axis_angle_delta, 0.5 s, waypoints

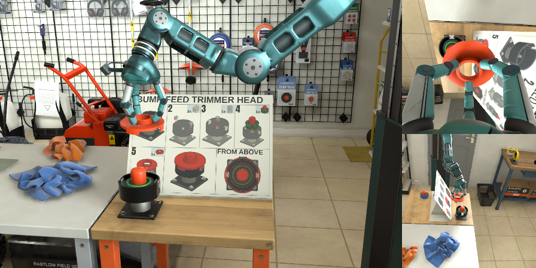R 633 5 1097, 3 -6 -100, -65 -76 3, 48, tips 0 -32 153, 28 16 152, -28 16 152. Base. Camera 562 1108 1385, -7 -95 -30, -100 8 -2

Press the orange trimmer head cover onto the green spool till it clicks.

position: 1.5 5.4 -8.6; rotation: 0.30 0.14 0.94 12.7; gripper: 3.3; thumb: 0.0 1.5 -0.5; index: -1.7 -1.1 -0.7; middle: 1.6 -0.9 -0.6
base: 0.0 0.0 0.0
